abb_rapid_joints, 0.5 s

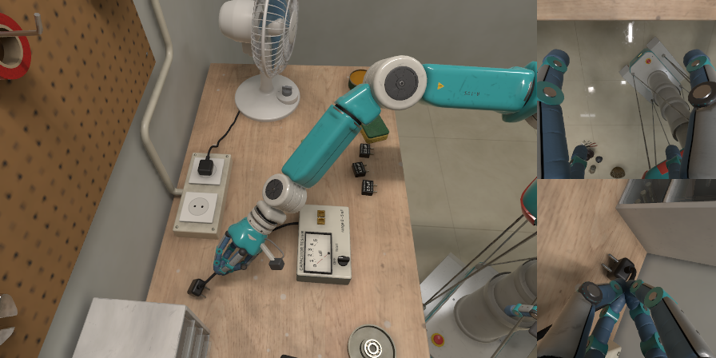R joints 87 66 -122 64 -129 3 -57, 690 -524 83, 82 -4 -58, 37 -74 56, 0, tips 0 -8 124, 5 0 125, 0 5 125, -9 0 124. L joints 110 20 -72 74 -72 96 -11, 417 -49 258, 0 0 -100, 0 -100 0, 126, tips 0 73 123, 73 0 123, 0 -73 123, -73 0 123. Torso joints 467. Camera 753 -241 814, -32 -45 -83, -77 64 -4
T_ROB_R: MoveAbsJ [87.0,66.1,-122.4,64.1,-129.4,2.6,-57.4], vmax, fine, tool0;
T_ROB_R: g_MoveTo 0.3;
T_ROB_R: Set_thumb [0.0,-8.5,124.4];
T_ROB_R: Set_index [5.0,0.0,124.8];
T_ROB_R: Set_middle [0.0,5.2,125.4];
T_ROB_R: Set_ring [-8.9,0.0,124.2];
T_ROB_L: MoveAbsJ [110.3,19.7,-71.6,74.4,-71.7,96.1,-10.7], vmax, fine, tool0;
T_ROB_L: g_MoveTo 126.1;
T_ROB_L: Set_thumb [0.0,72.7,123.1];
T_ROB_L: Set_index [72.8,0.0,123.1];
T_ROB_L: Set_middle [0.0,-72.8,123.1];
T_ROB_L: Set_ring [-72.8,0.0,123.1];
Set_torso [466.6];

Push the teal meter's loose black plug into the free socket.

T_ROB_R: MoveAbsJ [89.2,71.0,-119.0,71.6,-130.6,10.1,-57.5], vmax, fine, tool0;
T_ROB_R: g_MoveTo 0.0;
T_ROB_R: Set_thumb [0.0,8.8,114.0];
T_ROB_R: Set_index [-17.9,0.0,108.9];
T_ROB_R: Set_middle [0.0,-19.5,108.2];
T_ROB_R: Set_ring [15.0,0.0,108.7];
T_ROB_L: MoveAbsJ [110.4,19.7,-71.6,74.5,-71.7,96.0,-10.6], vmax, fine, tool0;
